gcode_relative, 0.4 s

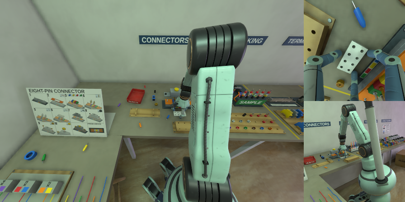R 231 -327 15, 0 1 -100, 69 -72 -1, 71, tips 0 -44 147, 38 22 146, -38 22 146. Base. Head -45 45. Camera 40 153 609, 50 -50 -71, -70 -71 0

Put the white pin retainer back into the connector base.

G91 G1 X0.8 Y0.5 Z-0.4 A0.0 B0.0 C0.0 S48.4
M100 (thumb) 0.0 12.1 0.0
M100 (index) -10.1 -6.2 0.0
M100 (middle) 10.0 -6.1 -0.1
